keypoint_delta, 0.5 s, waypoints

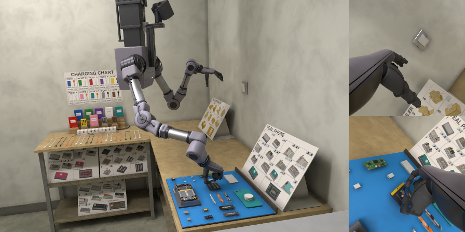R 160 633 1256, 0 100 0, 86 0 50, 14, tips 15 26 108, 23 65 110, 5 44 66, -12 42 58, -27 38 53. L 288 221 2047, 38 91 18, -92 35 18, 96, tips 15 12 123, 26 -105 124, 5 -106 125, -16 -106 122, -40 -102 103. Base. Camera 665, -1 22 98, 100 5 0

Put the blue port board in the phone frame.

R472471463512500513490500495t500502499i500496499m500500500r500500500l500500500 L500500500t500500500i500500500m500500500 B500500500
